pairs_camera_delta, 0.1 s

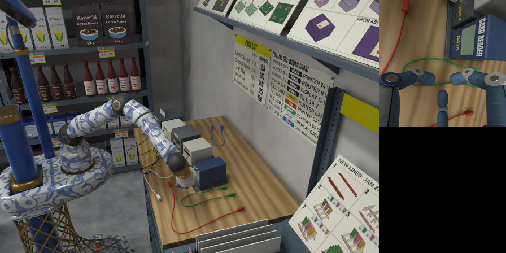R 14 265 1341, 25 52 82, 96 -25 -14, 27, tips 0 -22 133, 18 11 132, -19 11 133. Base. Camera 1790, -2 -89 -46

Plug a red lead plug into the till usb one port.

position x=-20 y=-3 z=+19 rotation rx=-2.8 ry=-8.7 rz=-2.8 thumb thumb_x=+0 thumb_y=+0 thumb_z=+0 index index_x=+0 index_y=+0 index_z=+0 middle middle_x=-1 middle_y=+0 middle_z=+0 | base forward=+0 left=+0 turn_left=+0.0
